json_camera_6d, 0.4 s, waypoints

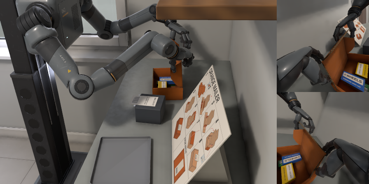R 188 -115 1381, 8 64 76, 81 -49 33, 52, tips 16 12 123, 27 81 125, 6 81 125, -13 40 67. L 206 -218 1554, 5 98 18, -75 -9 66, 52, tips 16 -12 124, 27 -81 125, 6 -81 124, -13 -40 67. Base. Camera 778, -5 -86 -50
{"right": {"position": [0.188, -0.115, 1.381], "rotation": [-0.583, -0.592, 0.557, 0.808, -0.490, 0.326], "gripper": 0.052, "thumb": [0.016, 0.012, 0.123], "index": [0.027, 0.081, 0.125], "middle": [0.006, 0.081, 0.125], "ring": [-0.013, 0.040, 0.067]}, "left": {"position": [0.206, -0.218, 1.554], "rotation": [-0.660, 0.169, -0.732, -0.750, -0.086, 0.656], "gripper": 0.052, "thumb": [0.016, -0.012, 0.124], "index": [0.027, -0.081, 0.125], "middle": [0.006, -0.081, 0.124], "ring": [-0.013, -0.040, 0.067]}, "base": [0.000, 0.000, 0.000]}

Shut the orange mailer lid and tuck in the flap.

{"right": {"position": [0.180, -0.123, 1.400], "rotation": [-0.592, -0.571, 0.569, 0.796, -0.522, 0.305], "gripper": 0.000, "thumb": [0.021, 0.055, 0.111], "index": [0.025, 0.059, 0.121], "middle": [0.006, 0.061, 0.119], "ring": [-0.013, 0.040, 0.064]}, "left": {"position": [0.196, -0.206, 1.537], "rotation": [-0.669, 0.189, -0.718, -0.738, -0.054, 0.673], "gripper": 0.006, "thumb": [0.019, -0.047, 0.116], "index": [0.025, -0.064, 0.122], "middle": [0.006, -0.066, 0.120], "ring": [-0.013, -0.040, 0.063]}, "base": [0.000, 0.000, 0.000]}
